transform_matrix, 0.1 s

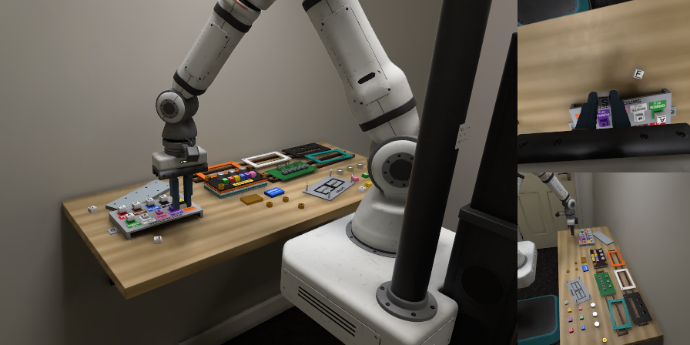R 430 254 78, 0 0 -100, 12 99 0, 17. Camera -328 664 498, 71 -59 -37, -63 -78 3
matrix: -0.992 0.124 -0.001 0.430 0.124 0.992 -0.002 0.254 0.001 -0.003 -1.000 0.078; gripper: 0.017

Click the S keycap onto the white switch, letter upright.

matrix: -0.996 0.089 0.006 0.474 0.089 0.996 0.001 0.285 -0.006 0.002 -1.000 0.077; gripper: 0.000
